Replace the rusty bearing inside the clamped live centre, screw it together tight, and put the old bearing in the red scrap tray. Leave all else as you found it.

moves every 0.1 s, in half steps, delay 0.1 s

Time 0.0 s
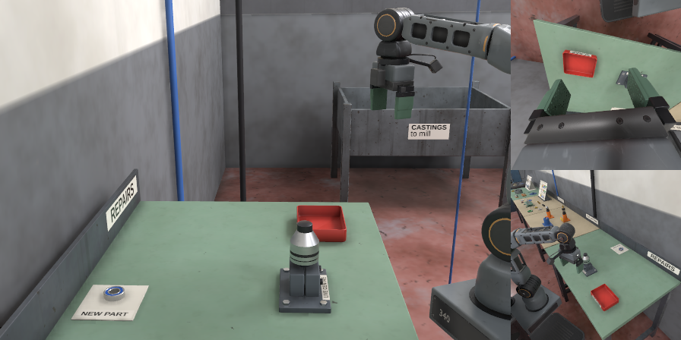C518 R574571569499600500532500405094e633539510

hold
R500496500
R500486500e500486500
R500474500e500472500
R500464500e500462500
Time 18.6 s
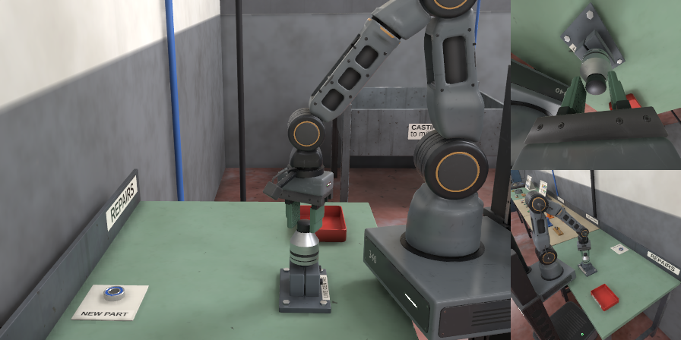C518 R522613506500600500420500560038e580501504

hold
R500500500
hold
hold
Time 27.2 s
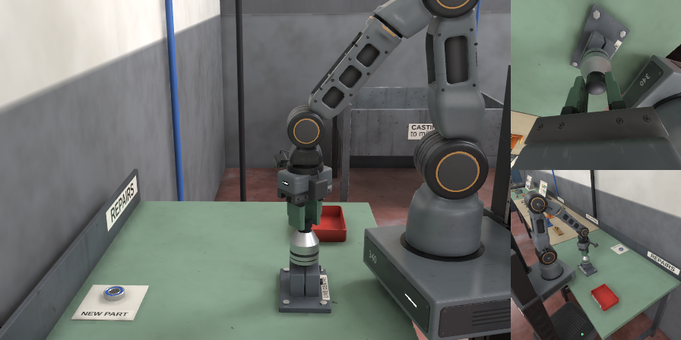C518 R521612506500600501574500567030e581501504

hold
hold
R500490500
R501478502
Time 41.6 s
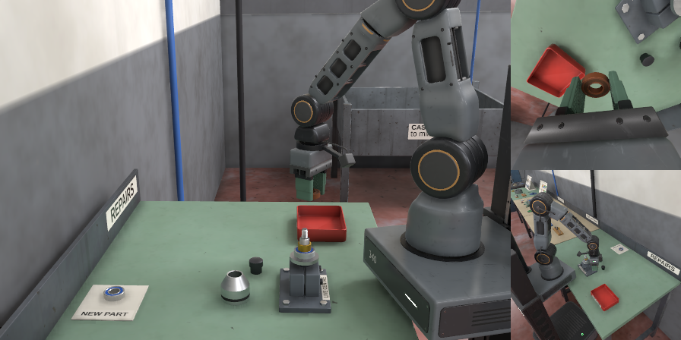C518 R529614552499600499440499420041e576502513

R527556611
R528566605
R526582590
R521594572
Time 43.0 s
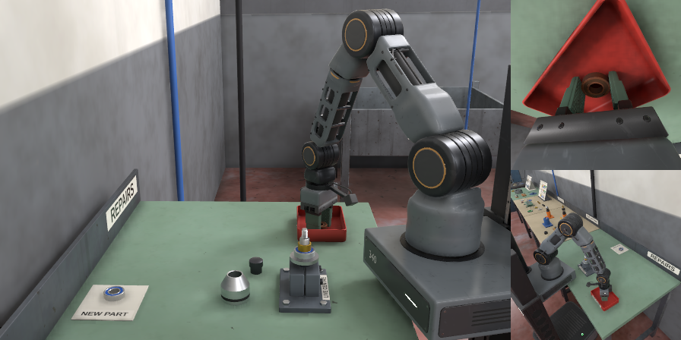C518 R537648583500600501440500420041e559524550

hold
hold
hold
R500496500500500500507
R500476500500498500500
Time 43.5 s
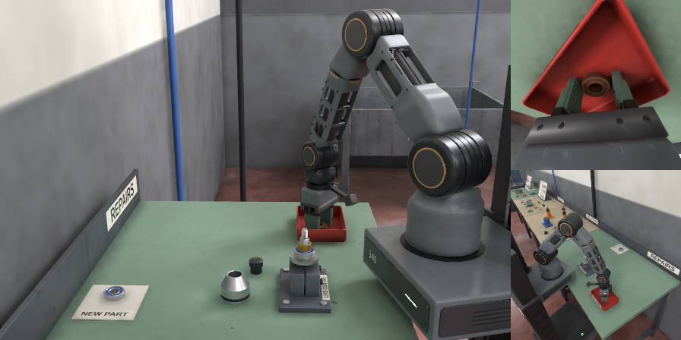C518 R537648583500600501440500420050e559523550

R496452498501494502500
R478442483501490502500
R452444464501488502500
R424454446502486503500
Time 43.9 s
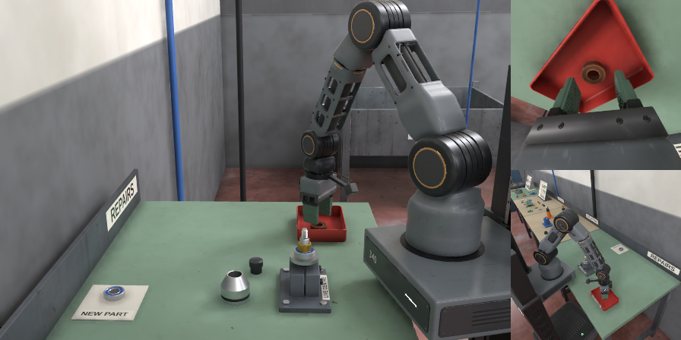C518 R534640582499600501444500417057e561518544

R405462432502486503500
R397472426500488504500
R394480425500488504500
R392486426502486503500
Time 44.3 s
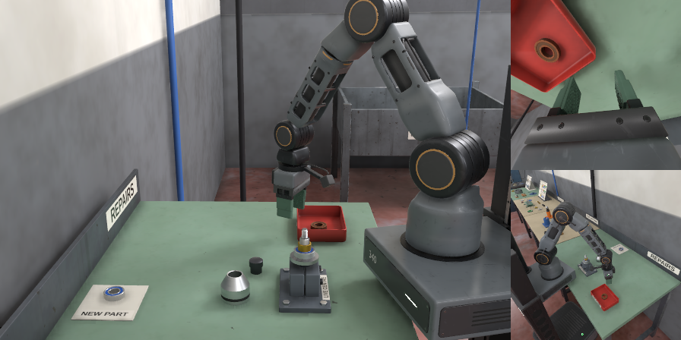C518 R515631568496600502452500412057e556514532

R391490424502486503500
R391492424500488504500
R391496424500488504500
R391498424500486504500
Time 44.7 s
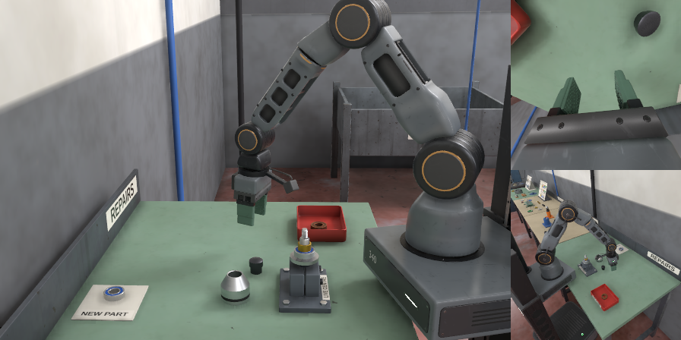C518 R491628551493600503461501408057e547516524

R390500423500486504500
R391504424500486504500
R391506424500486504500
R389510425500488504500
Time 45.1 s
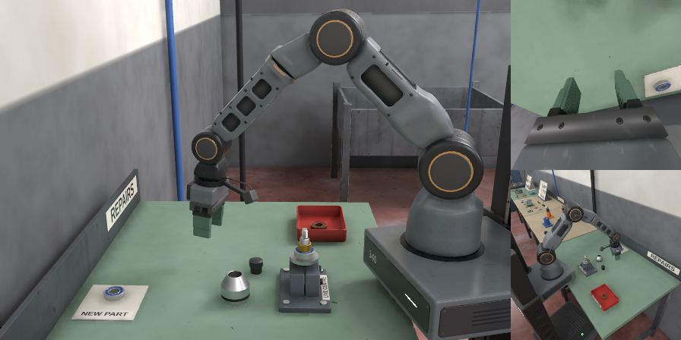C518 R468628533491599503471501404057e536523517

R389512425500488504500
R391518424500486504500
R394524425500486504500
R401532432499490503500
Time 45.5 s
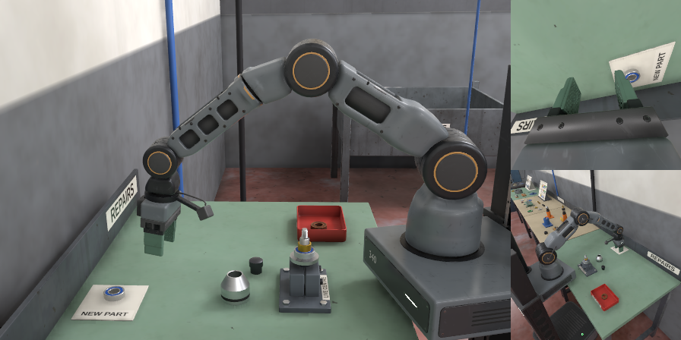C518 R444630516488599503481501402057e523537509

R412540442499494503500
R440544460499496503500
R470544479
R490530495
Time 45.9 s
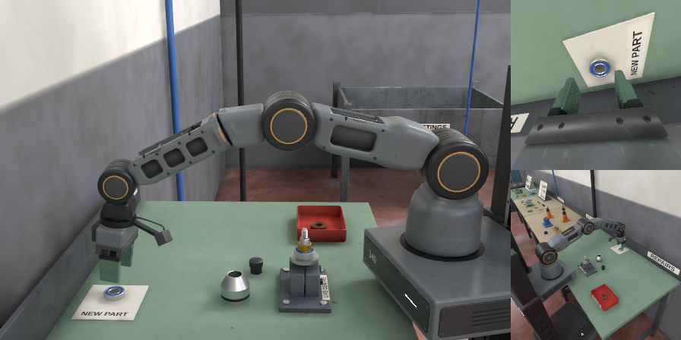C518 R426638503487599502487500401057e513560503

R496514500
hold
hold
hold
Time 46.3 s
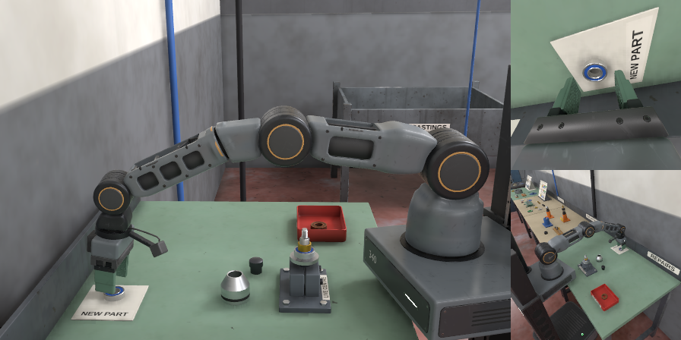C518 R424642502486599502487500401057e512565503

R503518501
R504532500
R502532499
R500520500501500502460
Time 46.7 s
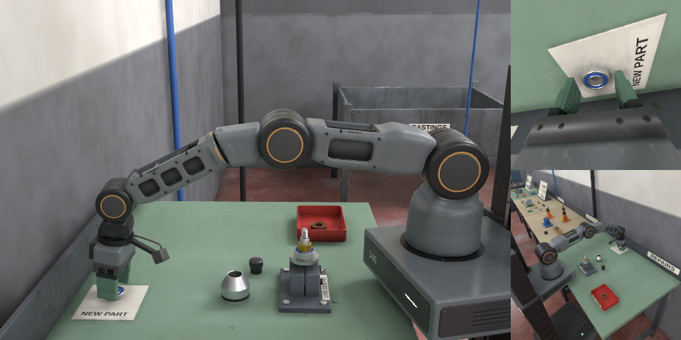C518 R425646502486599502487500401057e511566503

R500512500500500500460
R500504500500500500460
hold
R500500500500500500460
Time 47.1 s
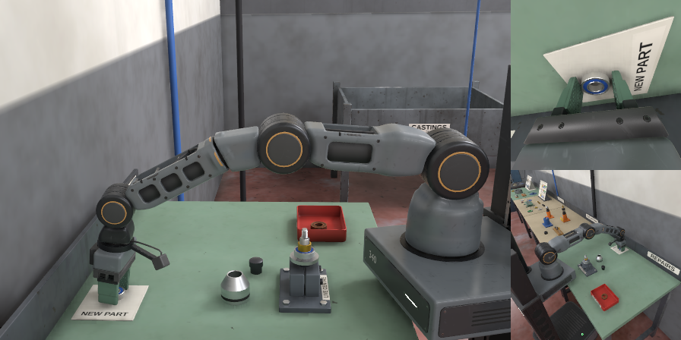C518 R425648502486599502487500401045e511568503

R500500500500500500460
R500500500500500500490
R500500500500500500490
R500500500500500500490
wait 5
R503476501500490500500
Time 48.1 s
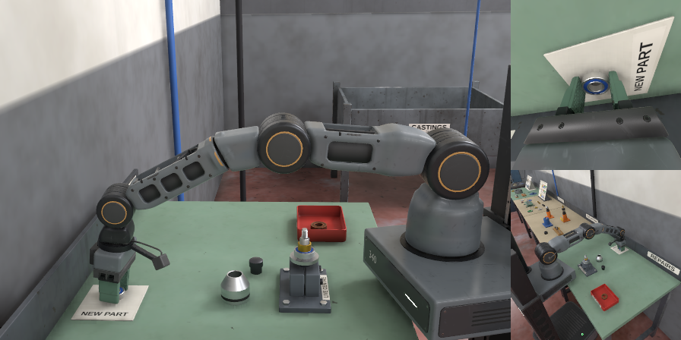C518 R425648502486599502487500401041e511568503

R507448500500476500500
R528422499500464500500
R552412500500454500500
R575412503499450498500
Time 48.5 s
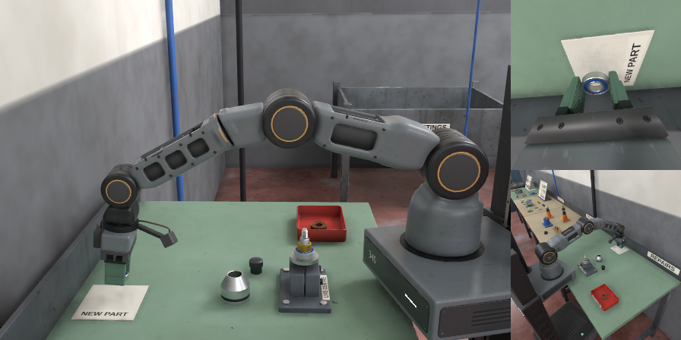C518 R429636502485599499508500400041e514557503

R594424503499448498500
R604436503499448498500
R611444504501450497500
R614452504502450499500
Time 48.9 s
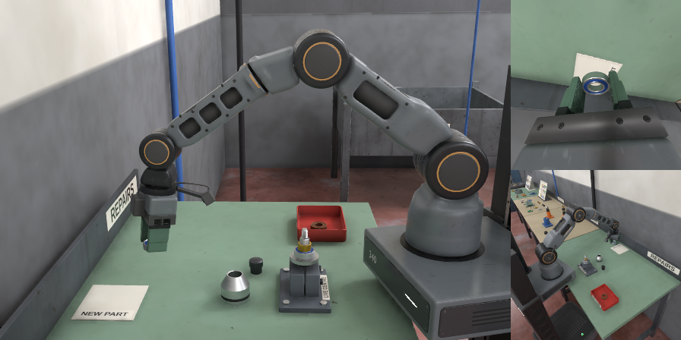C518 R450620503486599493545500411041e528530505

R615460503502448499500
R618466504501448497500
R620470503499450498500
R623476503499450498500
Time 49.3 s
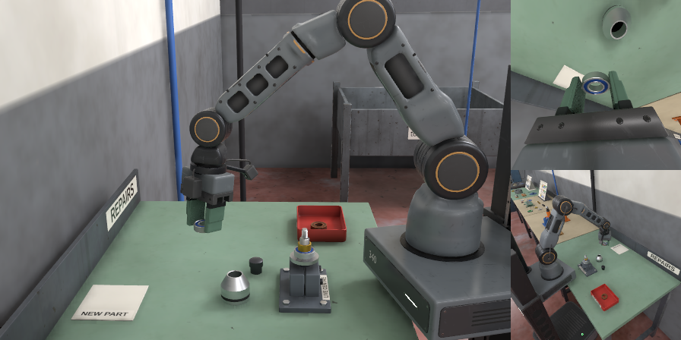C518 R475611504490599490576501435041e547513505

R623482503501448497500
R621486504501448497500
R621492504501450497500
R616504505499460498500
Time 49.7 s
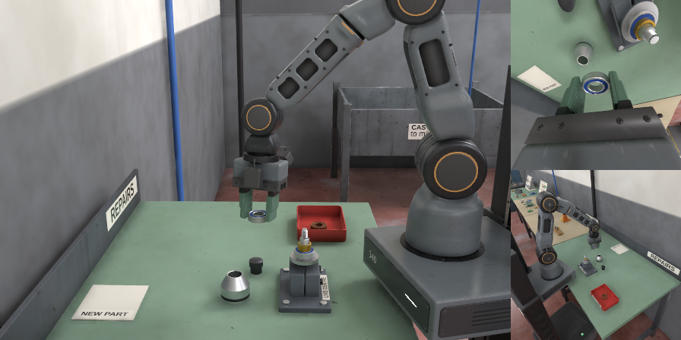C518 R502607505494599487595501469041e567504505

R602514504499472498500
R569522504502484499500
R536526501
R512520500
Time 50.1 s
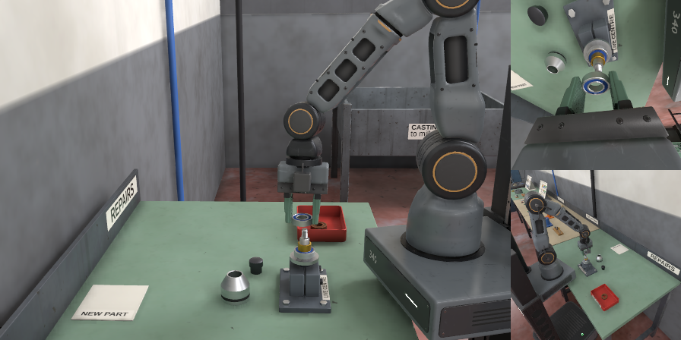C518 R521611506497599487599501486041e582501504

R503508501
hold
hold
hold
R498508501
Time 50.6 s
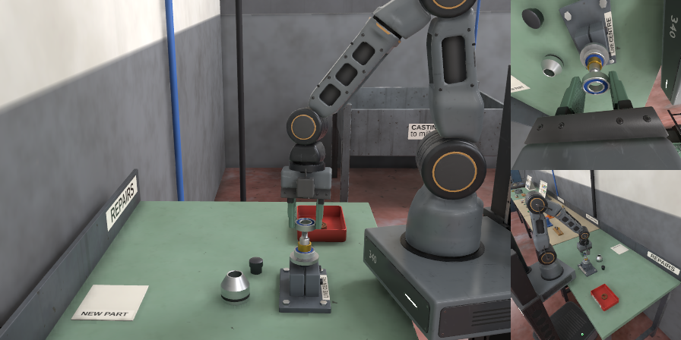C518 R522613506497599487599501486041e581501504

R497518502
R498522501
R500518500
R500514500
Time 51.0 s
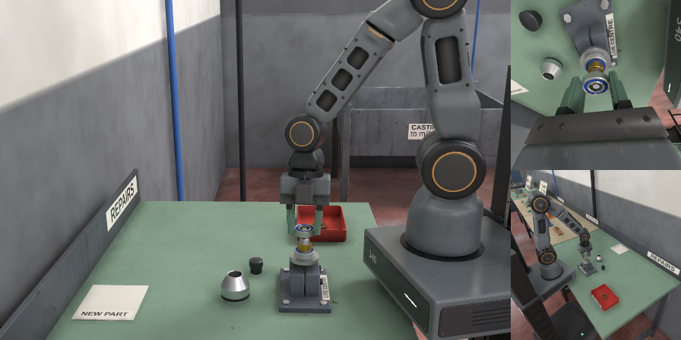C518 R522616506498599487599501486041e577502505

R500510500500492500500
R500508500500452500500
R500506500500408500500
R500506500499390498500
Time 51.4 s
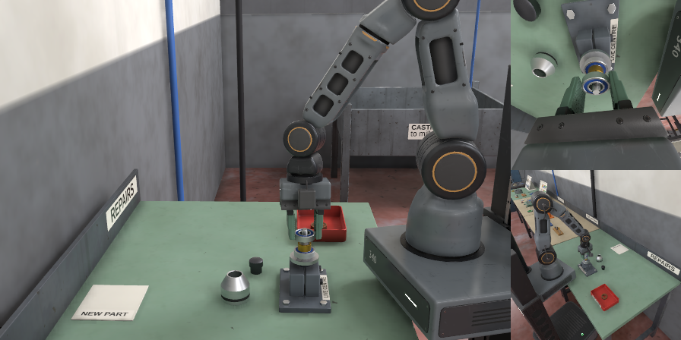C518 R522619506501599487599501512041e574502505

R500506500500388500500
R499508503500386500500
R498510501500402500500
R500510500500482500500
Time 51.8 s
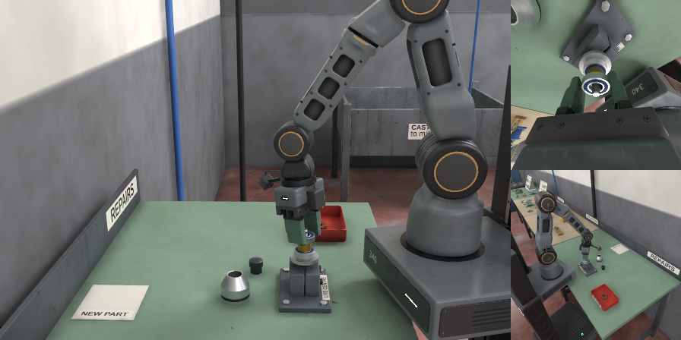C518 R522620506511599492557500582041e569503505

R499512498501568502500
R499514498501608502500
R497514499500618500500
R497512499500618500500
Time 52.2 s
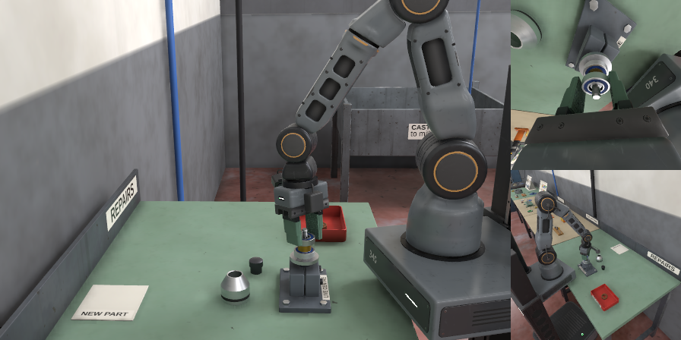C518 R522621506506599488588500548041e569503506

R497508499500610500500
R497506499500570500500
R497506499500528500500
hold
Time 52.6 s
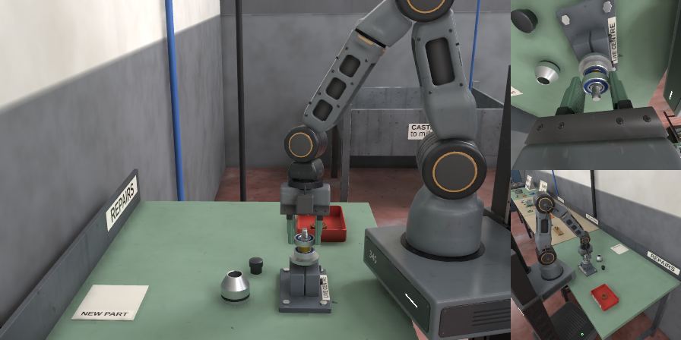C518 R522621506498599487599501490041e571503506

hold
R499502498
R500500500500504500511
hold
hold
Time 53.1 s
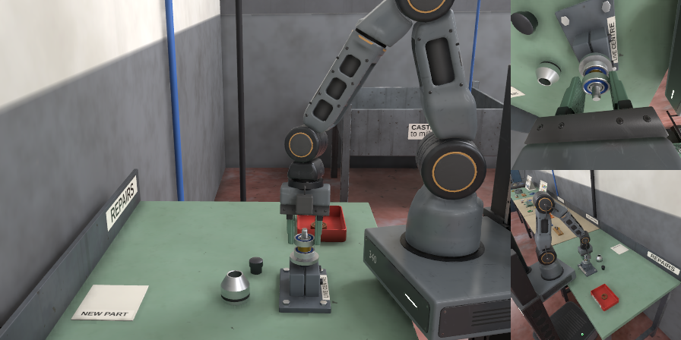C518 R522621506498599487599501487041e572503506

hold
hold
hold
R500496500500500500522
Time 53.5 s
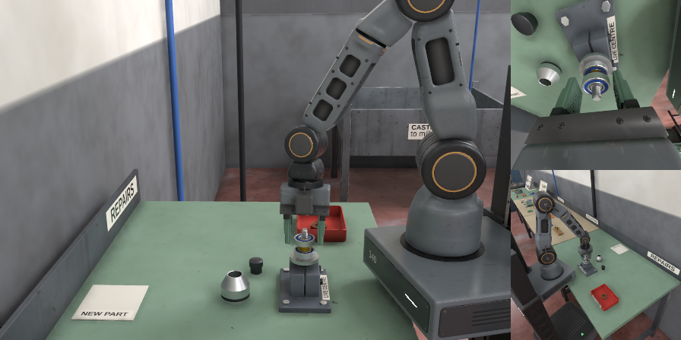C518 R521621506498599487599501486052e572503506

R498478501502500499500
R493458500504500500500
R472448496507500500500
R445450492509500499500
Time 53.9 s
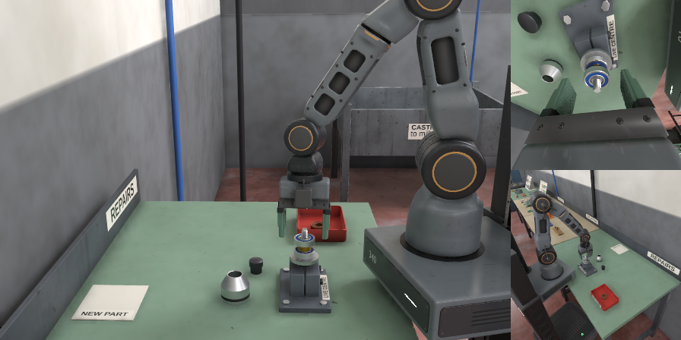C518 R521616506498599488599501486074e576502505

R415474489508500497500
R397504487508500497500
R394536486509500499500
R404558487509500499500
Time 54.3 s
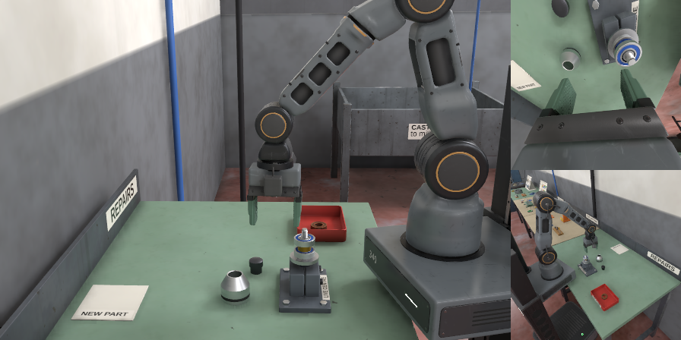C518 R504611504499600495599500486074e567504504

R430578490507500500500
R454586494
R477570498501500502500
R493548500
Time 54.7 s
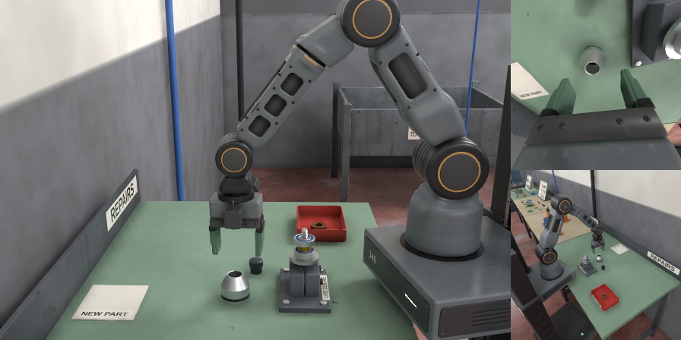C518 R488626501500600500599500486074e545514503

R500526500
R500510500
hold
hold
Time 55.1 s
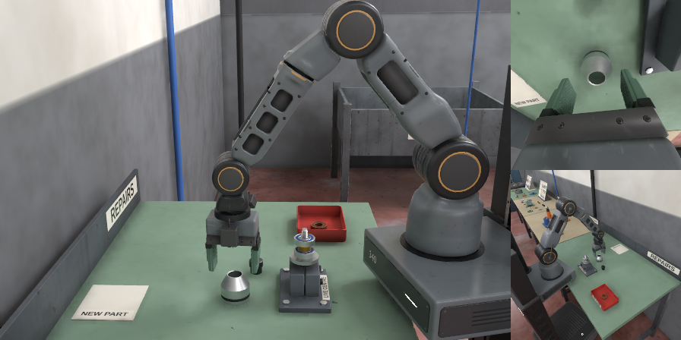C518 R487633501500600500599500486074e541517502

R502516499
R502534499
R500546500
R497546499
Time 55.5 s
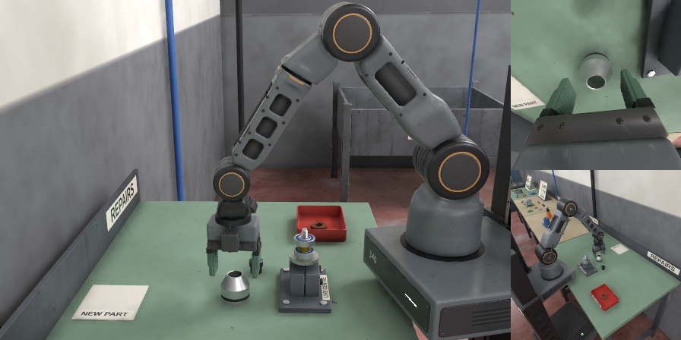C518 R487637501500600500599500486074e538519502

R500536500
R500522500500500500460
R500510500500500500460
R500504500501500502460
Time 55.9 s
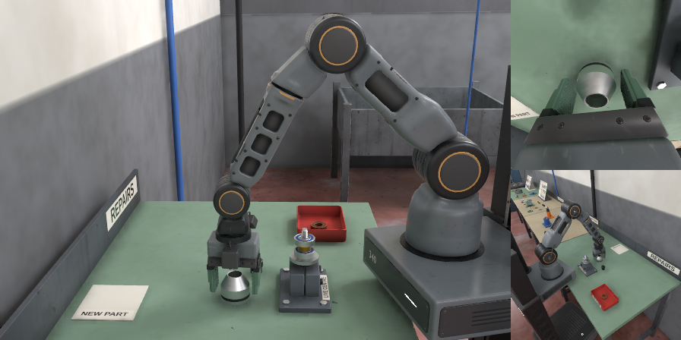C518 R487645501500600500599500486074e533524502

R500500500500500500460
R500500500500500500460
R498500501500500500490
R500498500500500500490
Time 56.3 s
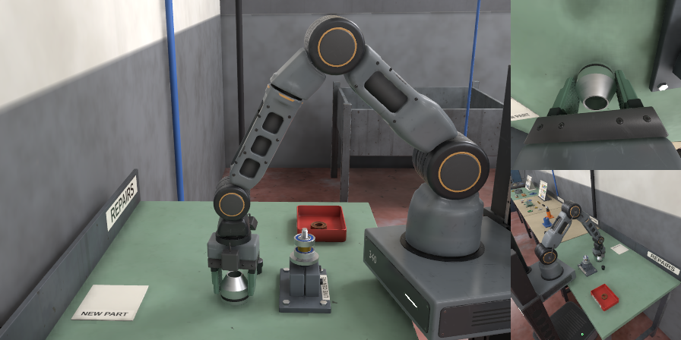C518 R487645501499600500599501486058e533524502

R500498500500500500490
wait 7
R500496500
hold
hold
R500498500
R500494500
R502472499
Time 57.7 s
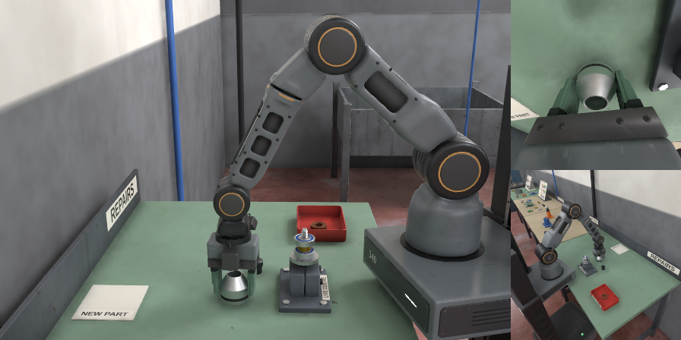C518 R487645501500600500599500486058e533524502

R506444501
R515412502
R529392505
R549388507
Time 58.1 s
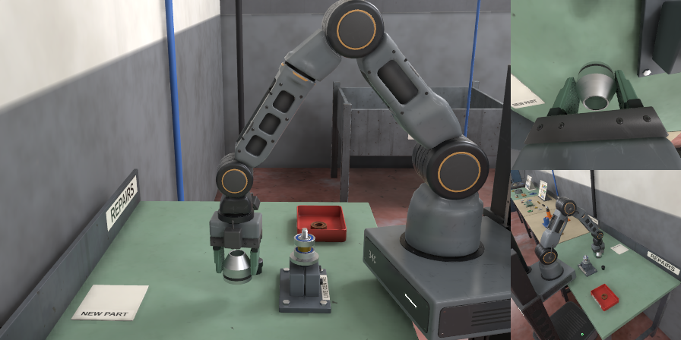C518 R489631501499600500599501486058e541517502

R567394510
R584406513
R597422515
R599450516
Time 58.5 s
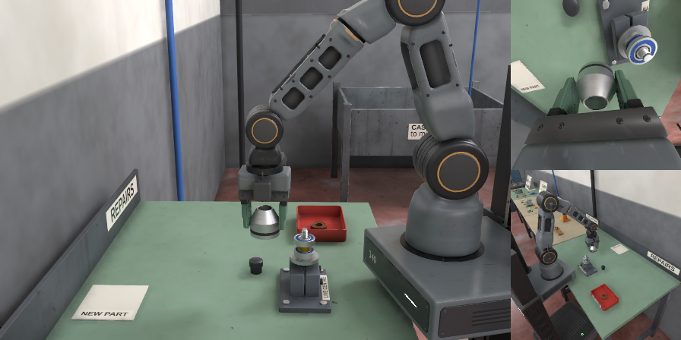C518 R505609504499600500599501486058e566504503

R593478513
R562504508
R531522504
R509518504
